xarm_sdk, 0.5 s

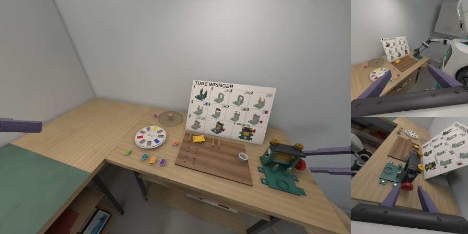R 489 -499 74, 32 70 -64, 95 -20 25, 57. L 261 299 342, 44 -82 -38, -80 -54 25, 128. Base. Camera 158 9 490, 81 9 -58, 11 -99 0
right.set_servo_cartesian([488.6, -498.9, 74.0, 158.4, -46.6, 94.0])
right.set_gripper_position(381)
left.set_servo_cartesian([261.4, 299.1, 341.8, 146.5, -63.1, -25.3])
left.set_gripper_position(850)
base.move(0.0, 0.0, 0.0)

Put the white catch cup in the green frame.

right.set_servo_cartesian([491.6, -444.5, 160.7, 164.8, -40.3, 75.4])
right.set_gripper_position(348)
left.set_servo_cartesian([261.0, 299.4, 341.5, 146.5, -63.1, -25.3])
base.move(-0.1, -0.1, 0.0)
